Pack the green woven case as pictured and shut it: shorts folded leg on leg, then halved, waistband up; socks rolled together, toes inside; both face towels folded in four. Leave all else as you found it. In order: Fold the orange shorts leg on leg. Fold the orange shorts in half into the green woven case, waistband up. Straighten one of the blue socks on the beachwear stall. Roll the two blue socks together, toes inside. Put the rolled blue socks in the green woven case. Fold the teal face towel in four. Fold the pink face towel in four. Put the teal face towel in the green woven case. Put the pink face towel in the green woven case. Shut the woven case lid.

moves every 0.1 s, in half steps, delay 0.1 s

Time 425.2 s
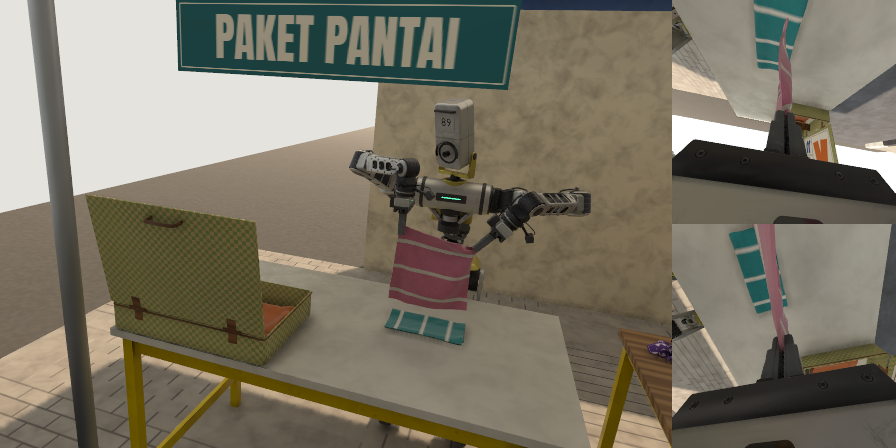C516 R560613621500600499467499406004e528567686 L616617601439577521467500406003e707582633

hold
hold
hold
hold
hold
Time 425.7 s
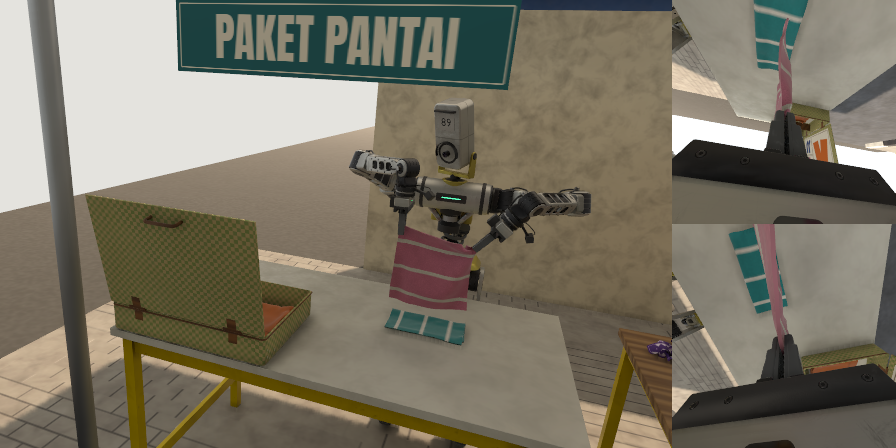C516 R560613621500600499467499406004e528567686 L616617601439577521467500406003e707582633

B498500500
B489500500
L500500502 B475500500
B460500499
B449500499
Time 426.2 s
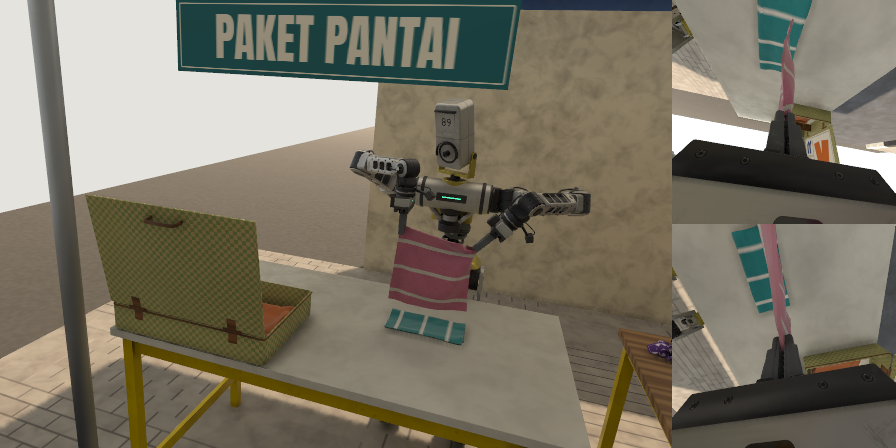C516 R561614625500600500467500406004e530567690 L617617605439577521467500406003e708582638

B443500499
B443500499
B448500499
B458500500
B471500500
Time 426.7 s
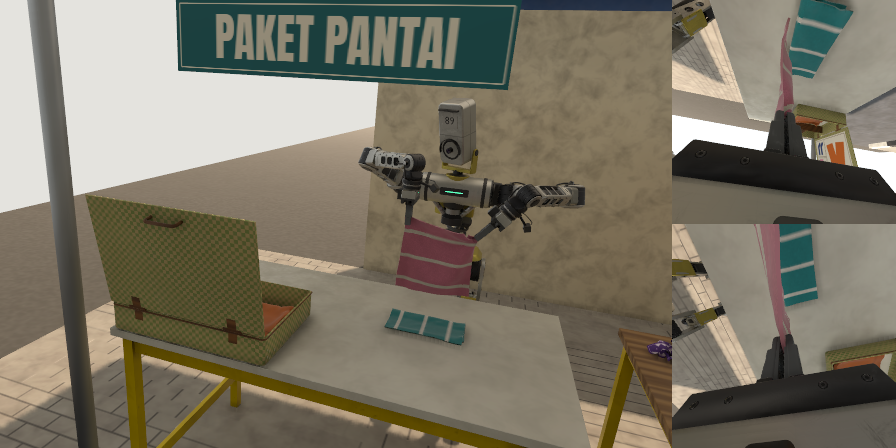C516 R571613654500600499467499406004e539567718 L627617634439577521467499406003e718582665

B487500500
R498502494502500500500
hold
R500502498
hold
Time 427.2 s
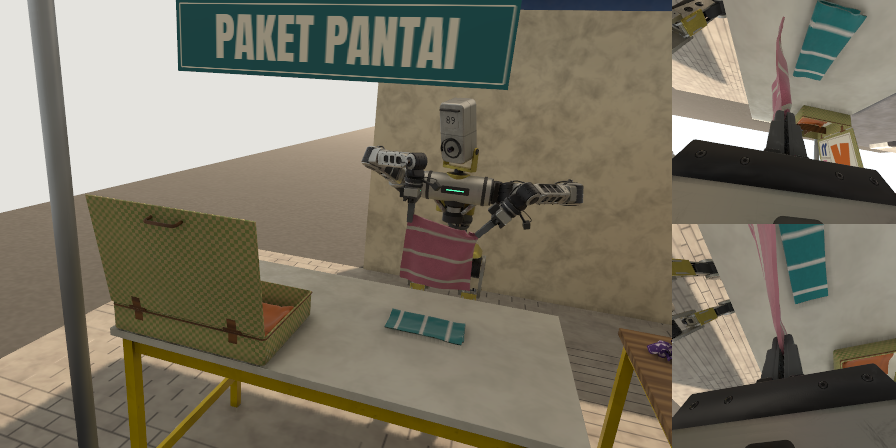C516 R573613660500600500467500406004e542567725 L629617640439577521467500406003e720582672

hold
hold
hold
hold
hold
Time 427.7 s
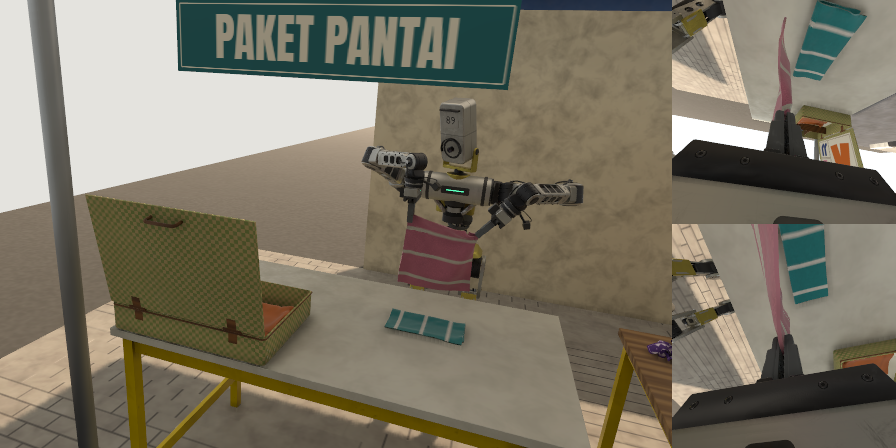C516 R573613660500600500467500406004e542567725 L629617640439577521467500406003e720582672

hold
hold
hold
hold
hold
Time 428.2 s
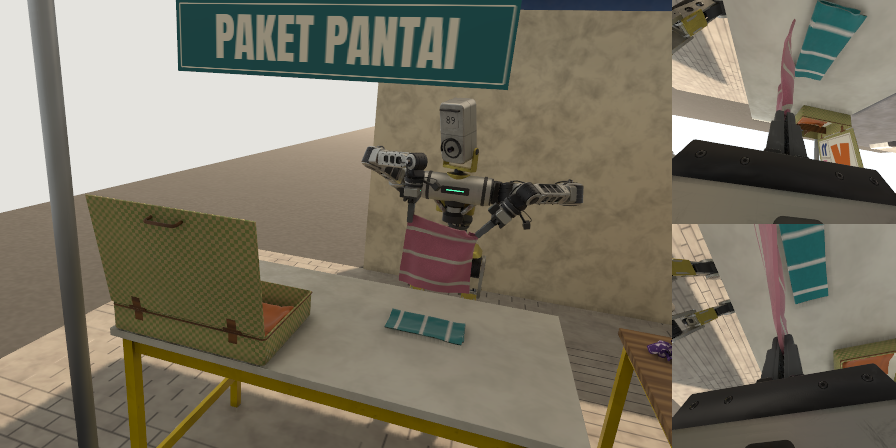C516 R573613660500600500467500406004e542567725 L629617640439577521467500406003e720582672

hold
hold
hold
hold
hold
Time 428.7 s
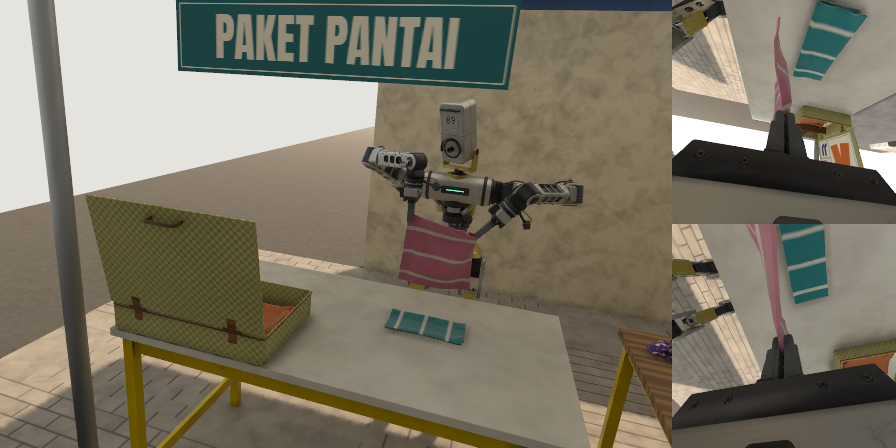C516 R573613660500600500467500406004e542567725 L629617640439577521467500406003e720582672

hold
hold
hold
hold
hold
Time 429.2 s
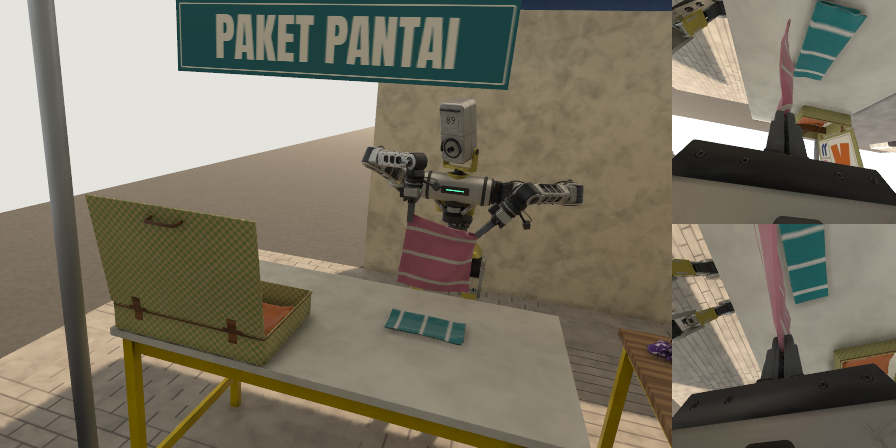C516 R573613660500600500467500406004e542567725 L629617640439577521467500406003e720582672

hold
hold
hold
hold
hold
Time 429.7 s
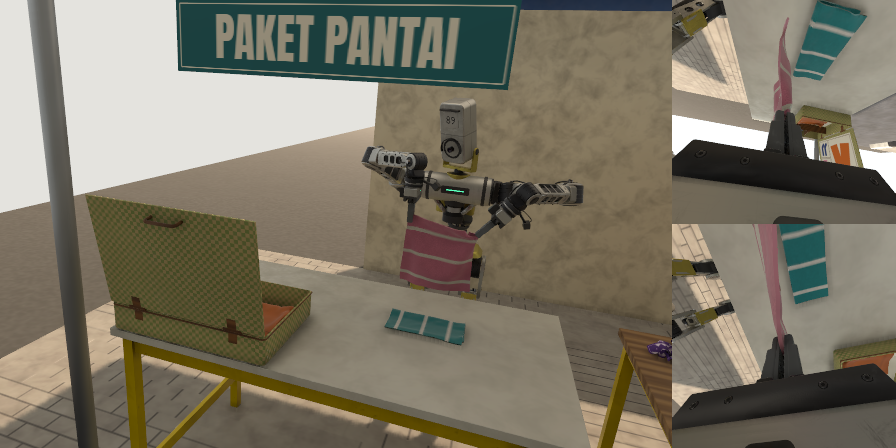C516 R573613660500600500467500406004e542567725 L629617640439577521467500406003e720582672

hold
hold
hold
hold
hold
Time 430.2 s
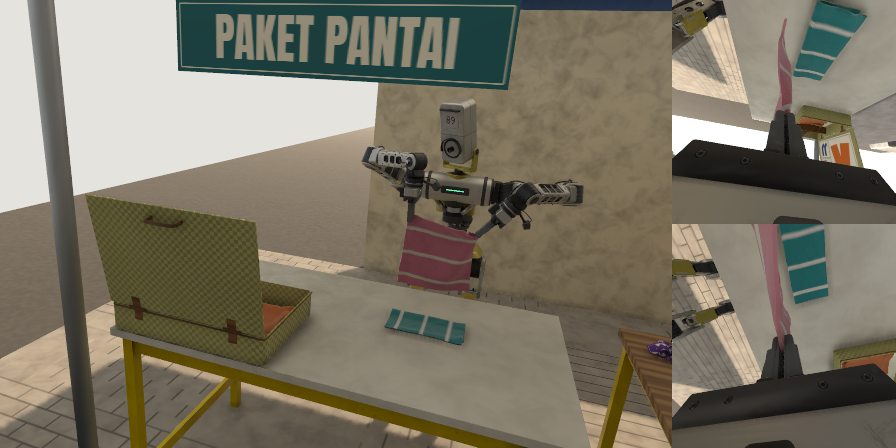C516 R573613660500600500467500406004e542567725 L629617640439577521467500406003e720582672

hold
hold
hold
hold
hold
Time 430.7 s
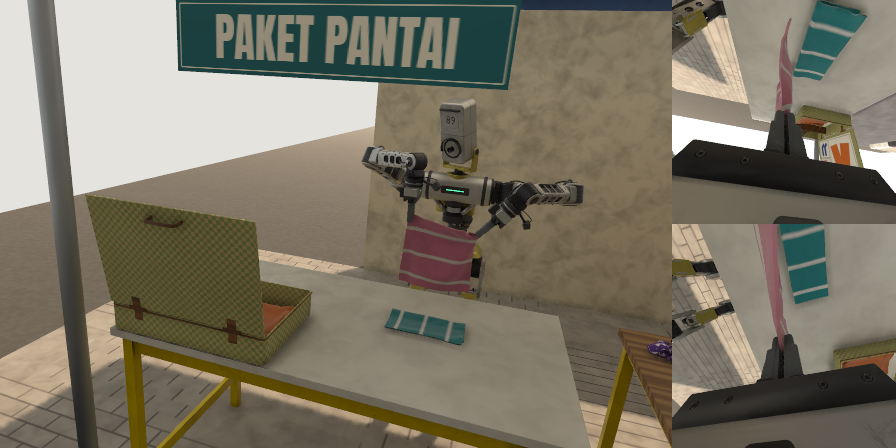C516 R573613660500600500467500406004e542567725 L629617640439577521467500406003e720582672

hold
hold
hold
hold
hold
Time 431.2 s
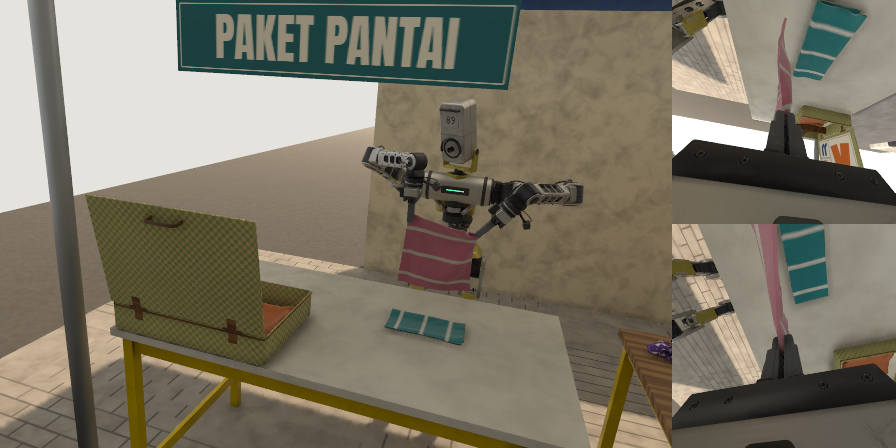C516 R573613660500600500467500406004e542567725 L629617640439577521467500406003e720582672

hold
hold
hold
hold
hold
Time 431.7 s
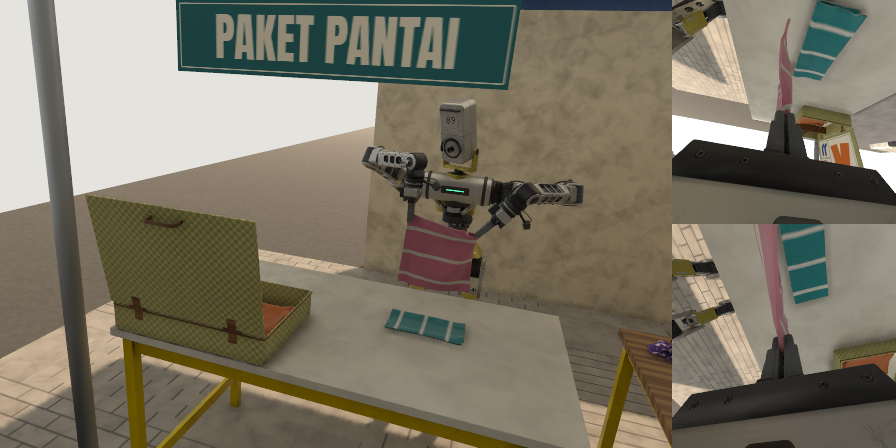C516 R573613660500600500467500406004e542567725 L629617640439577521467500406003e720582672

hold
hold
hold
hold
hold
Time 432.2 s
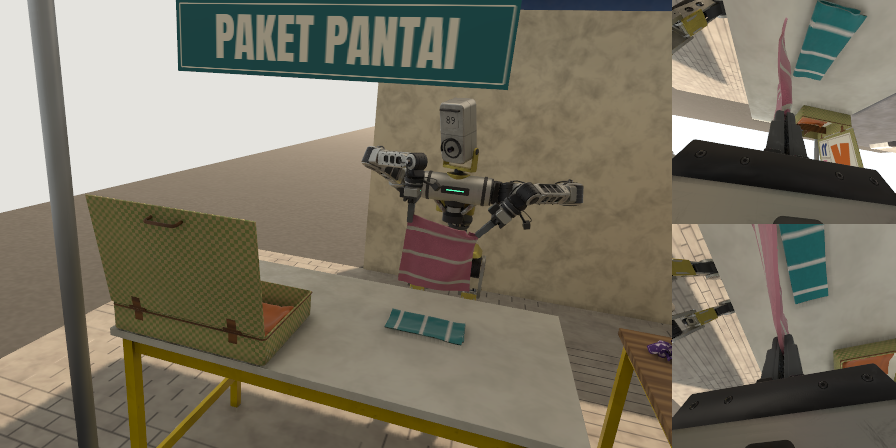C516 R573613660500600500467500406004e542567725 L629617640439577521467500406003e720582672

hold
hold
hold
hold
hold
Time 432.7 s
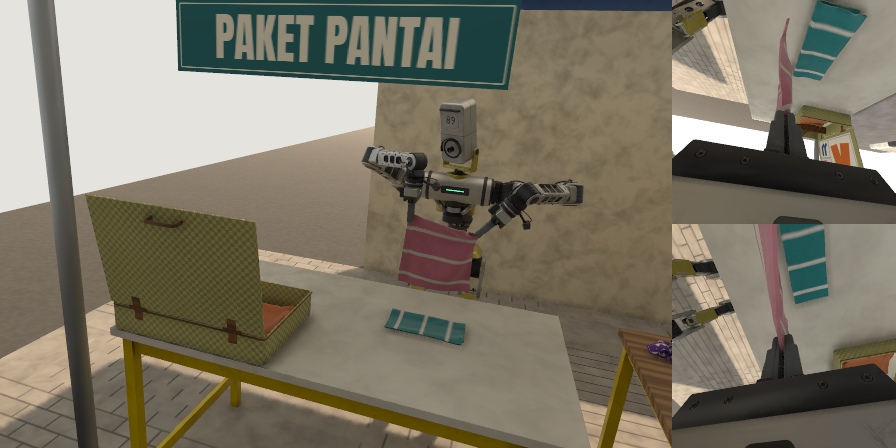C516 R573613660500600500467500406004e542567725 L629617640439577521467500406003e720582672

hold
R498514496 L498514496
R496528492 L498528492
R492544490 L498544490
R492552490 L499552488
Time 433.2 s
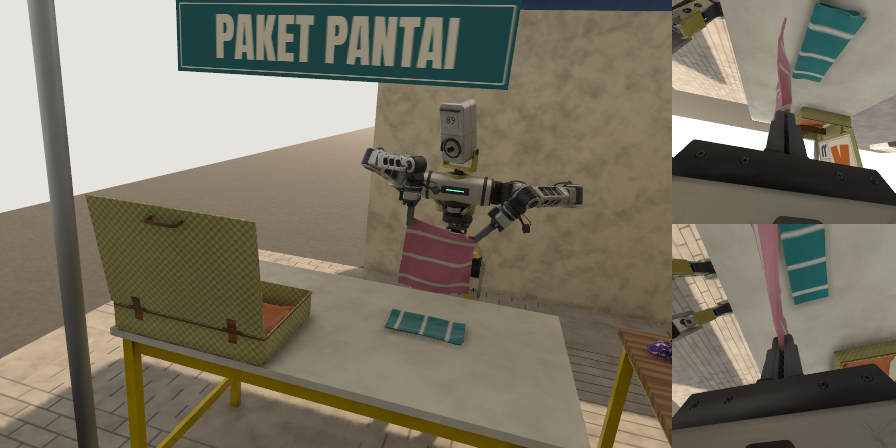C516 R573617659500600500467500406004e542568724 L629621639439576521467500406003e720583671

R494554492 L498556490
R496550494 L500552494
R496546496e496514496 L500546496
R498540498 L502540498
R500534502 L502534502
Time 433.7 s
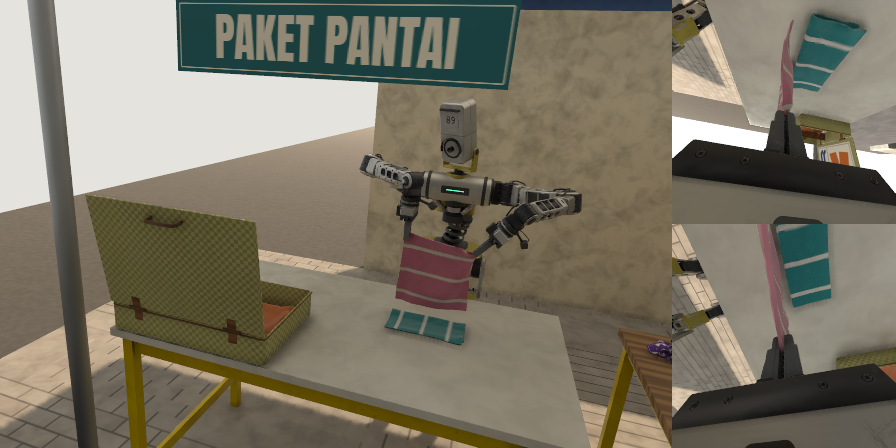C516 R571631657500600500467500406004e540574722 L629634637439576521467500406003e719589670

R502528508 L504528506
R507522520 L507522520
R512520535 L512518535
R516516547 L516516547
R518514553 L520516553e533496518
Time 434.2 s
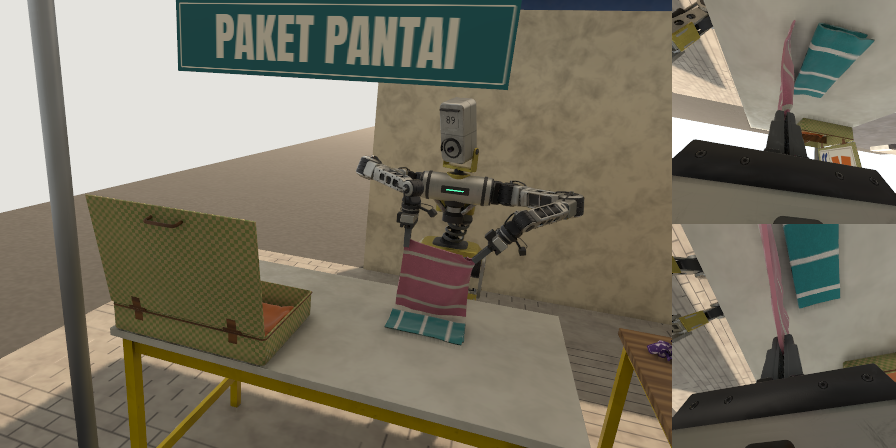C516 R573638663500600500467500406004e537577724 L631641643439577521467499406003e723592671

R518516551e481494523 L518518551502500498500
R516520547502500498500e485496517 L516520547
R514524543504500498500 L516524543504500498500
R514528539506500498500 L514528541506502498500
R512530537506500498500 L514530537506502498500
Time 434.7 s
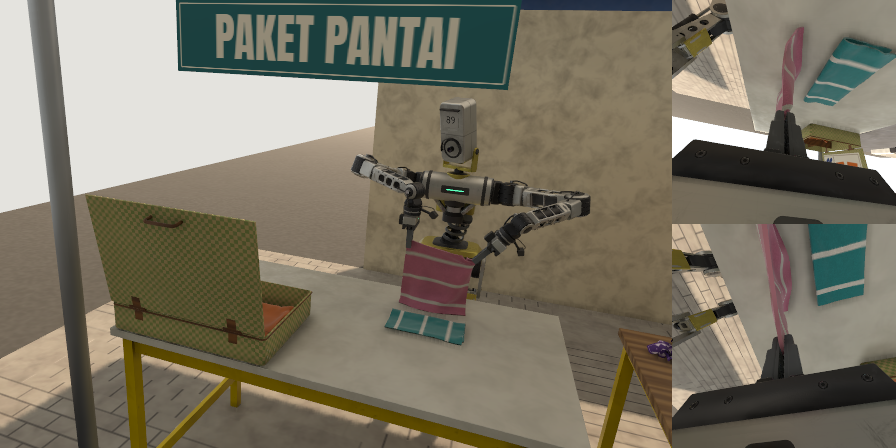C516 R578643676501600501467501406004e532576729 L635647655440577522467502406003e731592676

R512532537506498498500 L512532535506500498500
R512534537506500498500 L512534535506500498500
R510534535506500496500 L512534537506500498500
R510534535506500496500 L512534535506500498500
R512536535506500498500 L512534535506502498500
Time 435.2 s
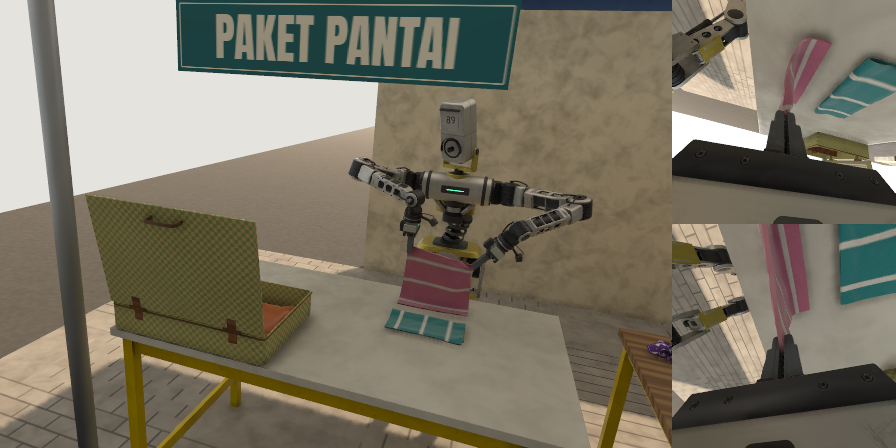C516 R581652685503600507467507406004e530580731 L639656665441576526467507406003e735595678

R513534533506500498500e498508500 L512536535506502498500
R511534533506500498500 L512534535506500496500
R510534535506500498500 L513534533
R510534535506500498500 L513534533504500498500
R513536533504500498500 L511536533506500498500
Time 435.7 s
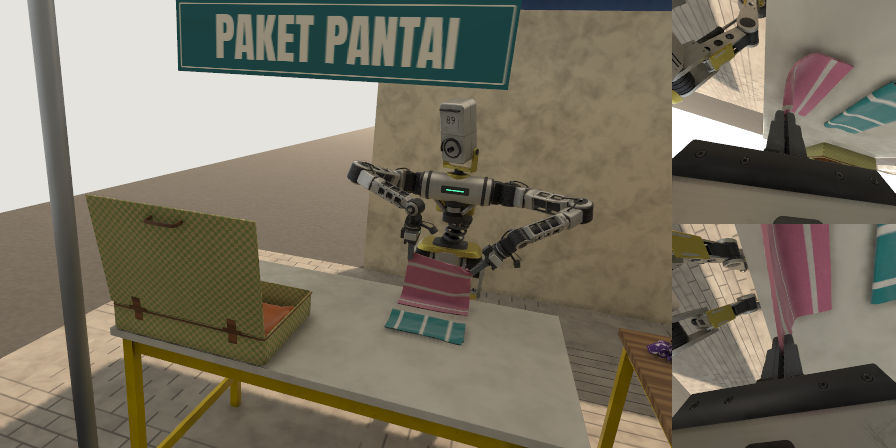C516 R584661694504599512467513406004e529584731 L642665674443576530467512406003e737599680

R513536533504500498500 L511536533506500498500
R509532526504500498500 L511532529506500498500e504504502
R507526522504500498500 L509526522
R505520516504500498500 L505520516502500498500
R505514512 L505516512
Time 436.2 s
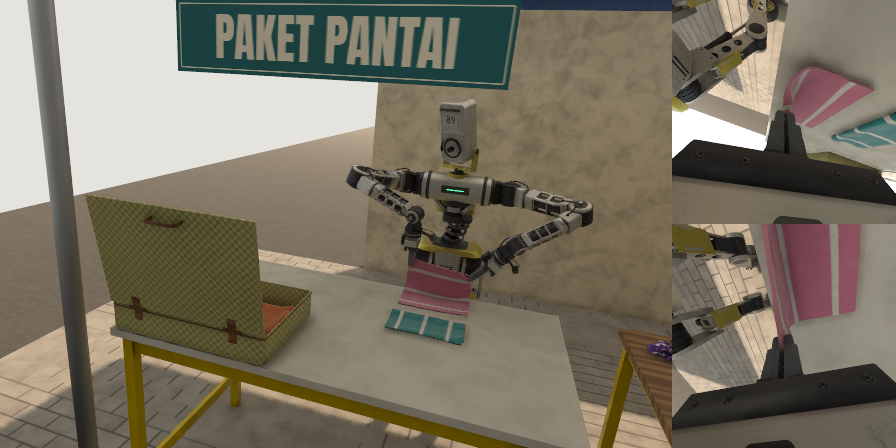C516 R587670702506599516467517407004e528588730 L644674682443575533467517407003e738601681

R504508508
L502502502502500500500
hold
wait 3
R498498498
hold
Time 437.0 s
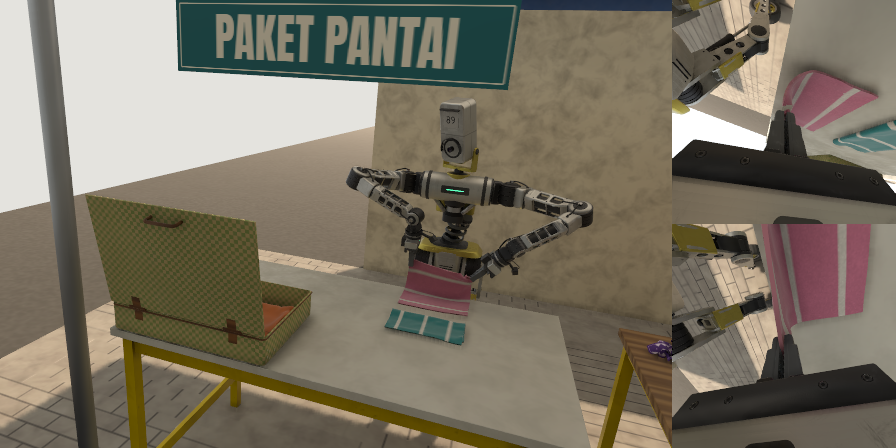C516 R588671703506598516467517407004e528590730 L645675683444575534468518407003e739602681

hold
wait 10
R496500490502500500500 L496500492502502498500
R493500482504500498500 L493498484504502496500
R489502471508498496500 L489498473504500494500
R488504465508498496500 L485500467506500492500
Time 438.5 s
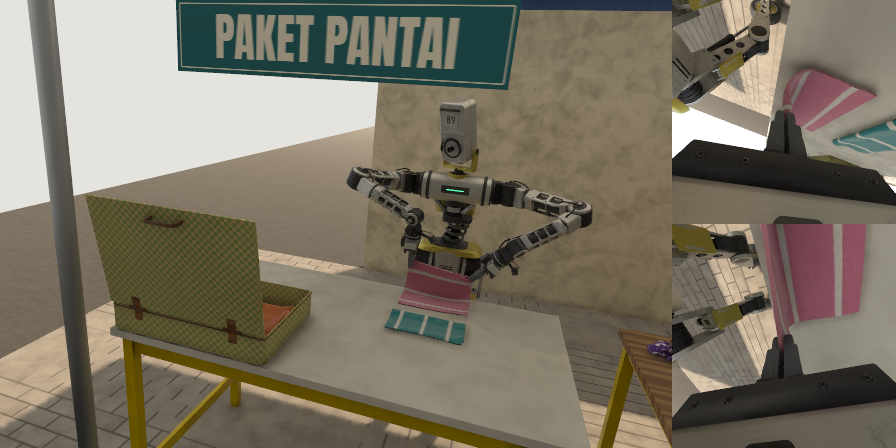C516 R587671701506598518467519407004e528590730 L644675681445576535467519408003e737602680

R488508463510500498500e515508481 L486502465508502492500
R488512463510500498500e517510479 L487506467508502494500
R487518467510500496500e517514481 L489514467510500496500
R489524469510500496500 L489524467510498496500
R489528469510500496500 L489530469510500496500
